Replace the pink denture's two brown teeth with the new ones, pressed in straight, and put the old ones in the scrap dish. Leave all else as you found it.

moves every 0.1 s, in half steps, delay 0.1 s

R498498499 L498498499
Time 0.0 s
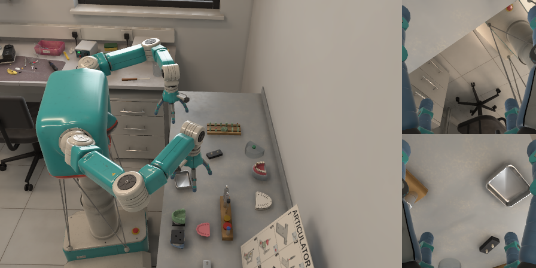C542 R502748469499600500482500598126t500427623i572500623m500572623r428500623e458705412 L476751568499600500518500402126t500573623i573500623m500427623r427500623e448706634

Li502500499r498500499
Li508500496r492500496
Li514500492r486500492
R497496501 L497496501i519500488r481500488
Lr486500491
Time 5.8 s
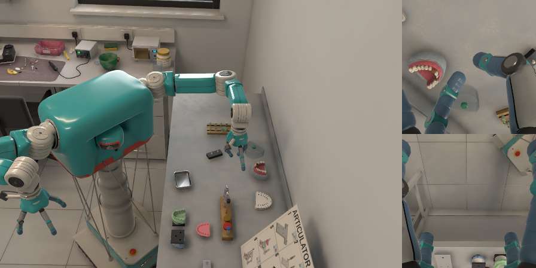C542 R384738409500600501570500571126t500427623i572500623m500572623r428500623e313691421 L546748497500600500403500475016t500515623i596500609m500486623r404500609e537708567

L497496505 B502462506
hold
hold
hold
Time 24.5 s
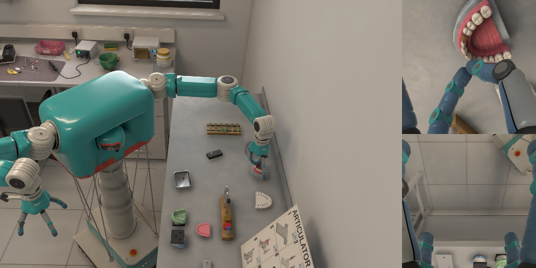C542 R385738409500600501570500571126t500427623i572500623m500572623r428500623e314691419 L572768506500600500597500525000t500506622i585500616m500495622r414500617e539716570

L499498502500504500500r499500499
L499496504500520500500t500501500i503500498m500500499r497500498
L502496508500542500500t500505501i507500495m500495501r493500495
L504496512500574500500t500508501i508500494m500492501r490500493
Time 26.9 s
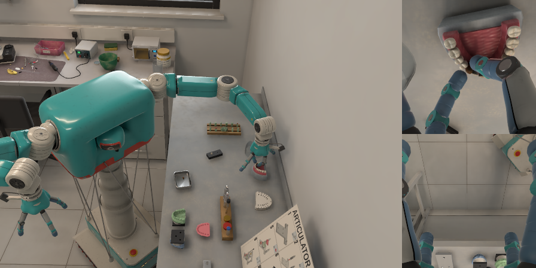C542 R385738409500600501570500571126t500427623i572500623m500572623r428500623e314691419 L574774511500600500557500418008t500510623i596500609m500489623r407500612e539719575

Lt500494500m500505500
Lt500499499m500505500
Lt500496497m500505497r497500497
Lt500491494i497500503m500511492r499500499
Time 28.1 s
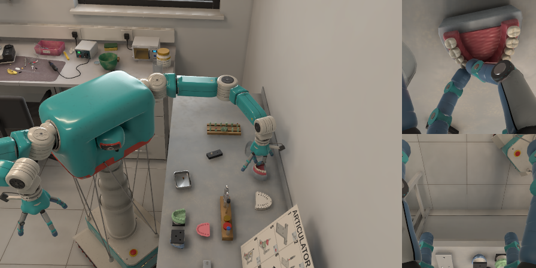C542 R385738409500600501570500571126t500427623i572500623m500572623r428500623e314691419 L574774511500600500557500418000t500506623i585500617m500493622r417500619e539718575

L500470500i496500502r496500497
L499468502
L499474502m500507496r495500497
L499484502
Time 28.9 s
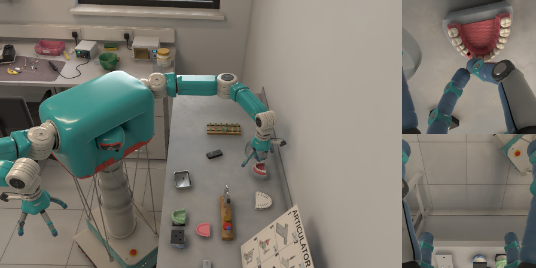C542 R385738409500600501570500571126t500427623i572500623m500572623r428500623e314691419 L574767511500600500557500418001t500506623i580500620m500492623r414500617e539716575

L461492491500514500500
L430490483500526500500i502500499m500506497r498500498
L401492476500536500500
L383494471500542500500i502500499m500505497
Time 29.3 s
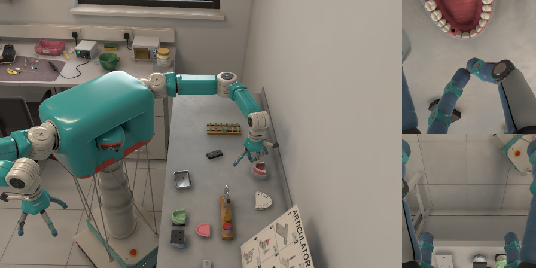C542 R385738409500600501570500571126t500427623i572500623m500572623r428500623e314691419 L563766508500600500544500410001t500506623i581500619m500492623r414500617e539715576

L373496467502546501500i502500499
L369496466502548501500
L367498465500548500500e500498464
L369498466500548500500
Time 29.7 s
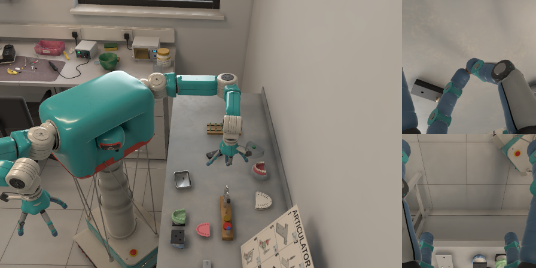C542 R385738409500600501570500571126t500427623i572500623m500572623r428500623e314691419 L536766501500600500512500401001t500506623i583500618m500492623r416500618e539715574

L370498465499548502500
L372502466499546502500
L379508468502542501500
L399522474502536501500
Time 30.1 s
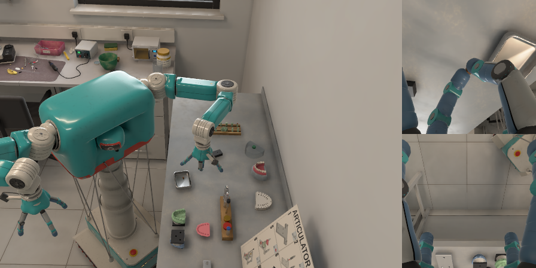C542 R385738409500600501570500571126t500427623i572500623m500572623r428500623e314692419 L509766494500600500477500403001t500506623i583500618m500492623r416500618e538716562

L422536480500528500500
L448538488500518500500
L471530493499510502500
L487516498499506502500
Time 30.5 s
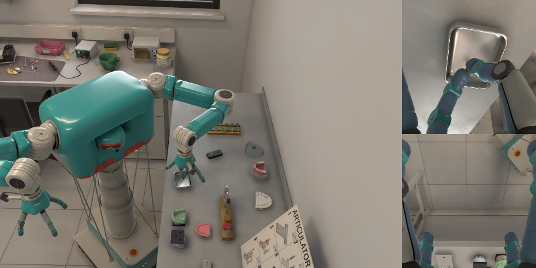C542 R385738409500600501570500571126t500427623i572500623m500572623r428500623e314692419 L494773489500600501460501409001t500506623i583500618m500492623r416500618e535721550

hold
hold
hold
L500508500
L500520500
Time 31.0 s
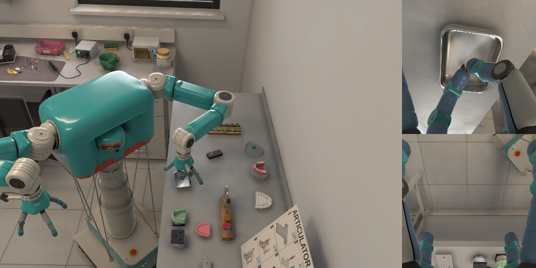C542 R385738409500600501570500571126t500427623i572500623m500572623r428500623e314692419 L493775489500600500458500409001t500506623i583500618m500492623r416500618e535722549

L499528502
L499530502t500497499m500505498
L500520500t500499499m500502499r499500499
Lt500501500m500499500r499500500
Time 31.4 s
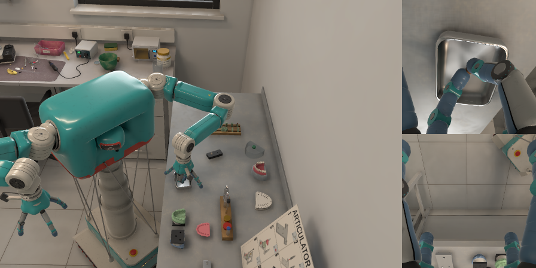C542 R385738409500600501570500571126t500427623i572500623m500572623r428500623e314692419 L493781489500600500458500409001t500506623i583500618m500492623r416500618e534726549

Lt500502500m500498500
Lt500503500m500497500
Lt500504500m500496500
Lt500506500i506500496m500496500r494500496
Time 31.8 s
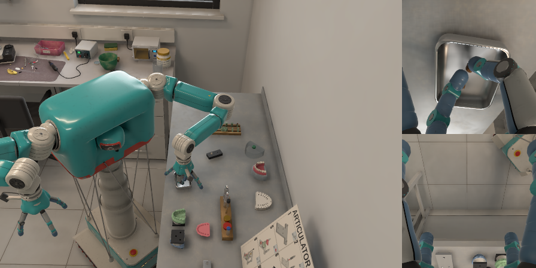C542 R385738409500600501570500571126t500427623i572500623m500572623r428500623e314692419 L493782489500600500458500409006t500509623i583500618m500489623r416500618e534726549

Li510500493r492500494
Li510500493
Li508500494r496500496
L499498502
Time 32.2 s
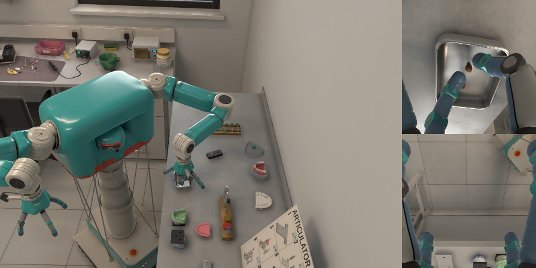C542 R385738409500600501570500571126t500427623i572500623m500572623r428500623e314692419 L493782489500600500458500409015t500514623i593500612m500486623r410500614e534726549

Li502500498r496500497
Lr497500497
Li501500499
Li503500497r497500497
L499494502i503500497r497500497
L501484503
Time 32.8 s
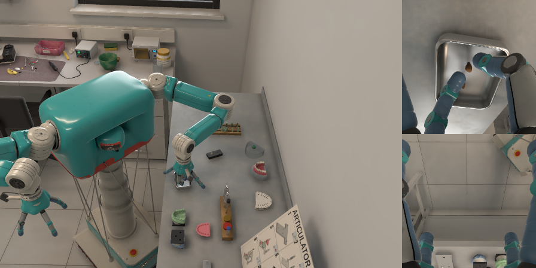C542 R385738409500600501570500571126t500427623i572500623m500572623r428500623e314692419 L493782489500600500458500409015t500514623i594500610m500486623r410500614e534726549

L504468508
L516448523i503500497
L529436543500502500500
L551446575500504500500
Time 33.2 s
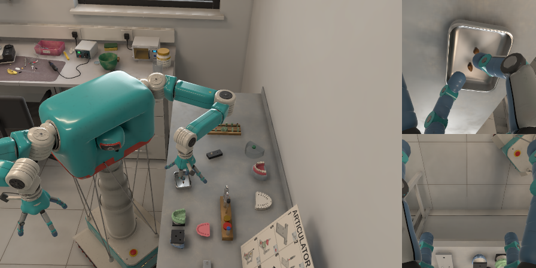C542 R385738409500600501570500571126t500427623i572500623m500572623r428500623e314692419 L496774492500600500458500409015t500514623i594500610m500486623r410500614e535723552

L568468600500506500500
L582486616500506500500
L584496620500506500500e488466657
L578510611503506499500e477468643
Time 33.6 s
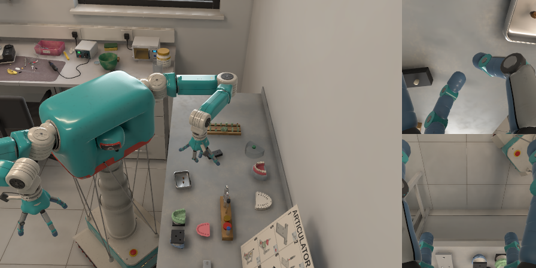C542 R386738409500600501570500571126t500427623i572500623m500572623r428500623e314692419 L511768514500600499454499411015t500514623i594500610m500486623r410500614e539716577

L567524594503506499500e471476617
L546530564e476484573
L525528538500502500500e485496538
L512516515
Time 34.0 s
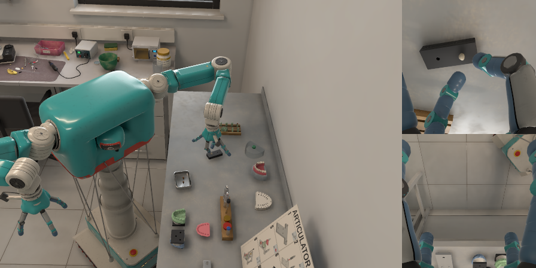C542 R385738409500600501570500571126t500427623i572500623m500572623r428500623e314692419 L523774531500600500451500413015t500514623i594500610m500486623r410500614e533710602

L504504505
hold
hold
L500506500500502500500
L500514500
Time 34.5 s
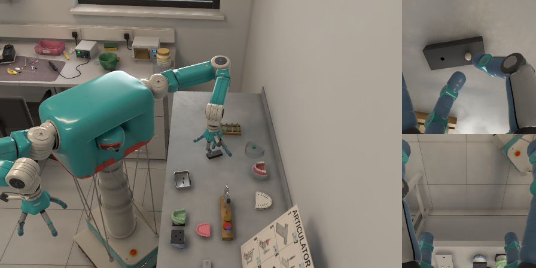C542 R385738409500600501570500571126t500427623i572500623m500572623r428500623e314692419 L524775533500600500451500413015t500514623i594500610m500486623r410500614e532710604

L501522503500502500500
L501524503
L499518502500502500500
L498508499
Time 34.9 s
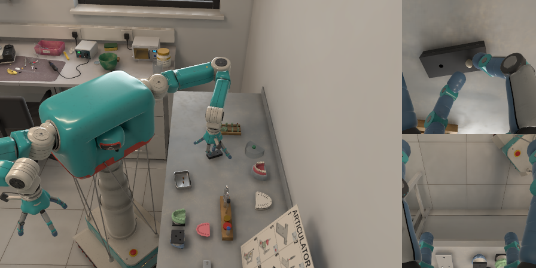C542 R385738409500600501570500571126t500427623i572500623m500572623r428500623e314692419 L524780533500600500450500414015t500514623i594500610m500486623r410500614e532712604

hold
hold
Lt500496500i502500498m500504500r494500495
Lt500495500
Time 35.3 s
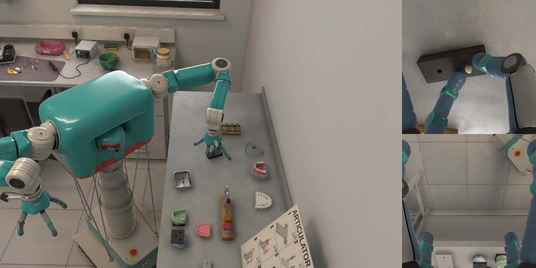C542 R385738409500600501570500571126t500427623i572500623m500572623r428500623e314692419 L524781533500600500449500414015t500514623i594500610m500486623r410500614e533713603

Lt500495500m500504500
Lt500495500m500505500
Lt500495500m500505500r498500498
Lt500495500m500505500
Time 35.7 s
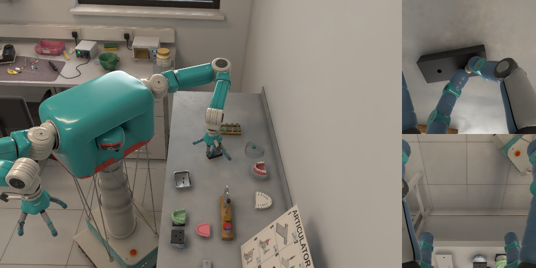C542 R385738409500600501570500571126t500427623i572500623m500572623r428500623e314692419 L524781533500600500449500414004t500508623i594500611m500491623r405500610e533713603

Lt500498499m500503499
Lt500495496i501500499m500508495r501500500
Li499500501m500509494r502500502
Lt500493496i498500502m500510495r503500502
Li498500502m500509496r502500502
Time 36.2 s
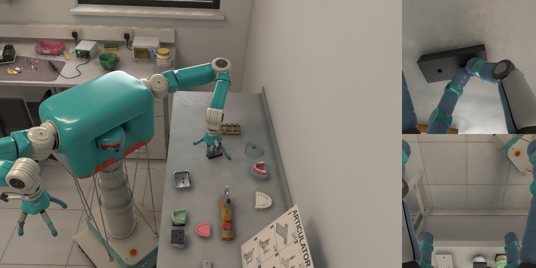C542 R385738409500600501570500571126t500427623i572500623m500572623r428500623e314692419 L524781533500600500449500414000t500506623i593500612m500493623r408500612e533713603

Li498500502m500508496
Lm500509495r504500503
Li498500501r503500502
L499496502
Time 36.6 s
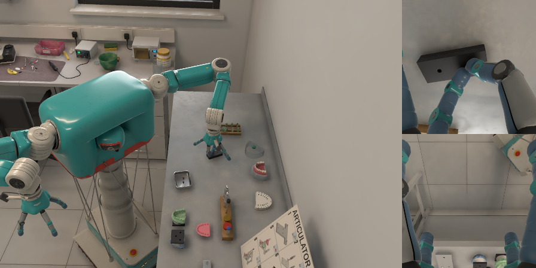C542 R385738409500600501570500571126t500427623i572500623m500572623r428500623e314692419 L524781533500600500449500414000t500506623i590500614m500493623r410500614e533713603

L502488501r501500501
L507472497500496500500r502500501
L514456493500488500500
L534442484500476500500r501500500
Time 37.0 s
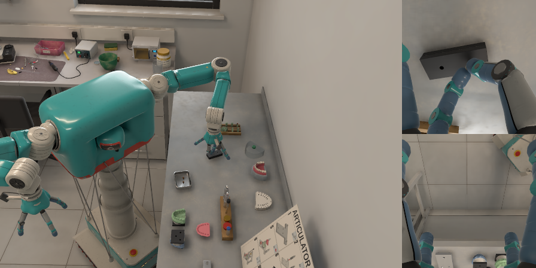C542 R385738409500600501570500571126t500427623i572500623m500572623r428500623e314692419 L525779533500600500450500413000t500506623i585500617m500493623r412500616e533712604

L556436477500462500500r502500501
L584450464500444500500
L605468454500430500500
L620486449500422500500
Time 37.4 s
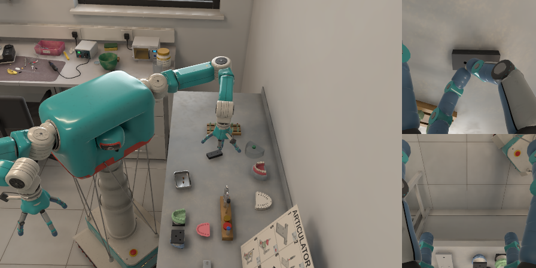C542 R385738409500600501570500571126t500427623i572500623m500572623r428500623e314691419 L537767527500600500476500403000t500506623i585500617m500493623r415500617e534710600

L623496447501418498500
L618502451499422497500
L606508455499430497500
L576512469499448497500
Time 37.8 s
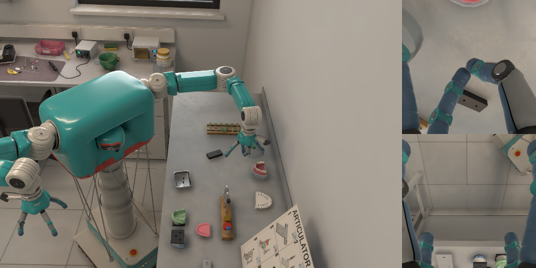C542 R385738409500600501570500571126t500427623i572500623m500572623r428500623e314691419 L562766516499600500533501406000t500506623i585500617m500493623r416500617e538714584

L546510480499468497500
L523504491499486497500
hold
hold
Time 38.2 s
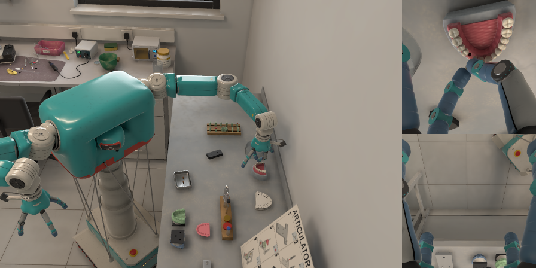C542 R385738409500600501570500571126t500427623i572500623m500572623r428500623e314692419 L574768511500600500557500418000t500506623i585500617m500493623r416500617e539716575

hold
L497508501
L496516502
L496520502
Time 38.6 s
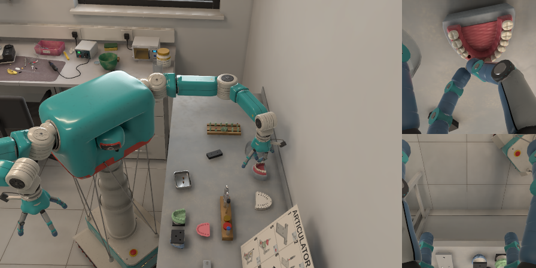C542 R385738409500600501570500571126t500427623i572500623m500572623r428500623e314692419 L574769511500600500557500418000t500506623i585500617m500493623r416500617e539717575

L497516501
L498512499t500494497
L500508500
hold
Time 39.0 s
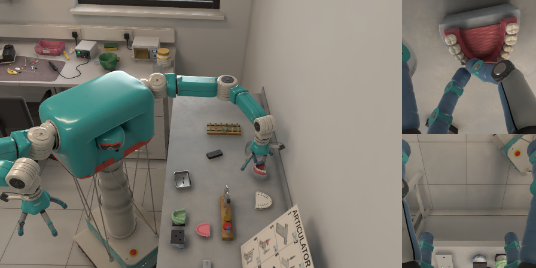C542 R385738409500600501570500571126t500427623i572500623m500572623r428500623e314692419 L574773511500600500557500418000t500506623i585500617m500493623r416500617e539719575

hold
hold
L499500502
L499504502
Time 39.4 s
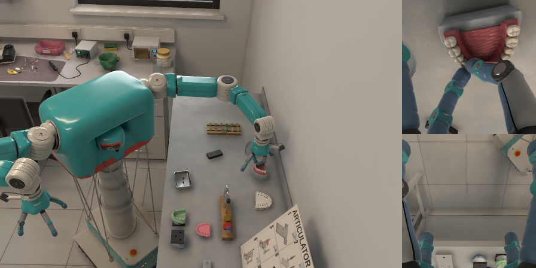C542 R385738409500600501570500571126t500427623i572500623m500572623r428500623e314692419 L574774511500600500557500418000t500506623i585500617m500493623r416500617e539719575

L499506502
L499506502
hold
hold
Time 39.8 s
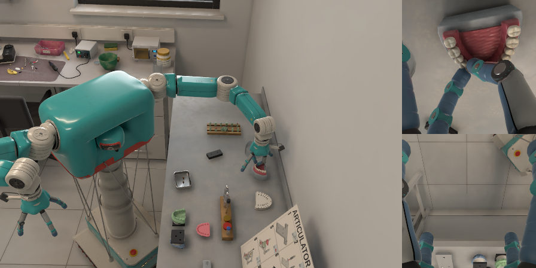C542 R385738409500600501570500571126t500427623i572500623m500572623r428500623e314691419 L574774511500600500557500418000t500506623i585500617m500493623r416500617e539719575

L499502502
L499500502r501500501e500494500
L499496502i503500498m500508496r503500501
L499490502t500496498m500505498r502500501
L499482502i504500497r499500500
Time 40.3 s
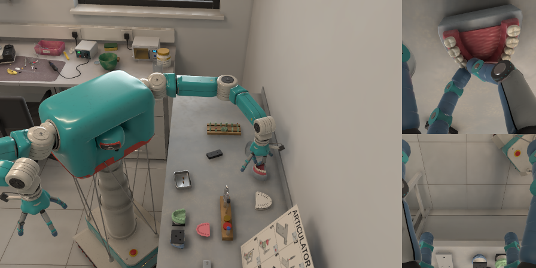C542 R385738409500600501570500571126t500427623i572500623m500572623r428500623e314691419 L574774511500600500557500418000t500506623i585500617m500493623r417500618e539718575

L499472502r497500499
L499470502i503500498r498500498
L500474500t500498499r497500498
L500484500r498500498
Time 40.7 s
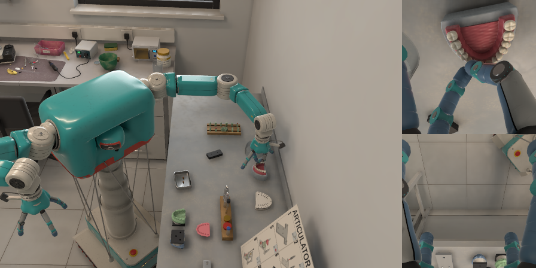C542 R385738409500600501570500571126t500427623i572500623m500572623r428500623e314691419 L574770512500600500557500418000t500504622i587500616m500495622r416500618e539716575

Li502500498m500503498
hold
hold
L499484502t500500499i504500497m500502498r499500499
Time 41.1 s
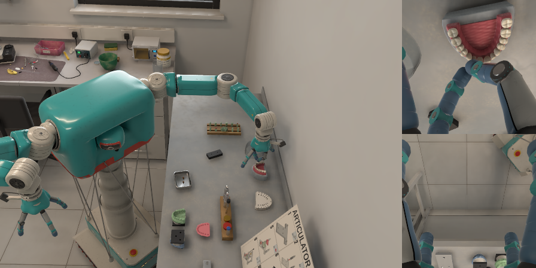C542 R385738409500600501570500571126t500427623i572500623m500572623r428500623e314691419 L574768511500600500557500418000t500504622i588500615m500494622r414500616e539715575

L495468504t500509501i504500497m500493501r495500497
L486442507t500518501i508500493m500483501r493500495
L476420511t500520501m500480501r493500495
L469406518i505500495r494500495
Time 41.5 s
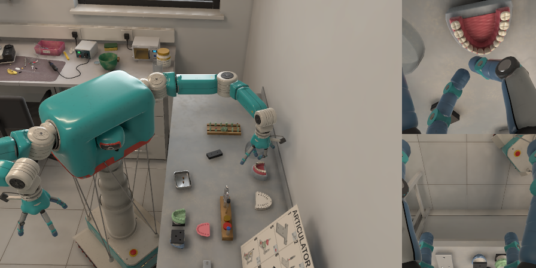C542 R386738409500600501570500571126t500427623i572500623m500572623r428500623e314691419 L573762512500600500557500418010t500513623i591500613m500489623r410500613e538713576

L464406522
L469424518
L480448513
L489474505
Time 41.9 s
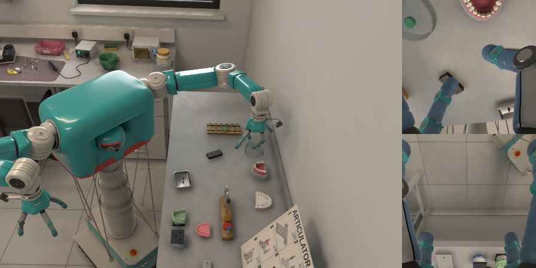C542 R385738409500600501570500571126t500427623i572500623m500572623r428500623e314691419 L566744516501600500557500418039t500526623i596500609m500474623r404500609e537705581

L496490502i500500501
hold
Li500500501
hold
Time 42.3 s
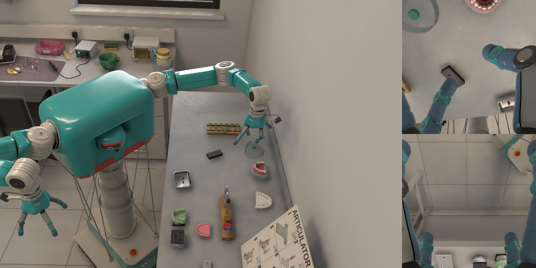C542 R385738409500600501570500571126t500427623i572500623m500572623r428500623e314691419 L565741516500600500557500418039t500527623i597500608m500474623r404500609e537704581

hold
Li501500499
hold
hold
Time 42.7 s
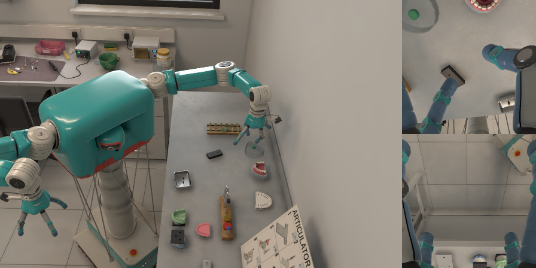C542 R385738409500600501570500571126t500427623i572500623m500572623r428500623e314691419 L565741516500600500557500418039t500527623i595500610m500474623r404500609e537704581

hold
hold
hold
hold
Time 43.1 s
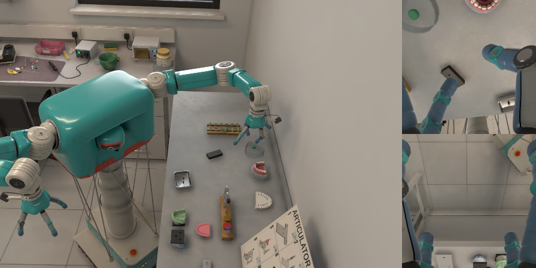C542 R385738409500600501570500571126t500427623i572500623m500572623r428500623e314691419 L565741516500600500557500418039t500527623i595500610m500474623r404500609e537704581

hold
hold
hold
hold
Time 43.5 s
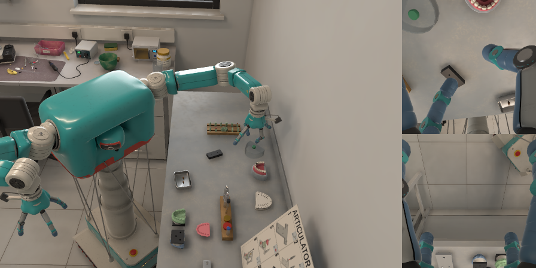C542 R385738409500600501570500571126t500427623i572500623m500572623r428500623e314691419 L565741516500600500557500418039t500527623i595500610m500474623r404500609e537704581

done
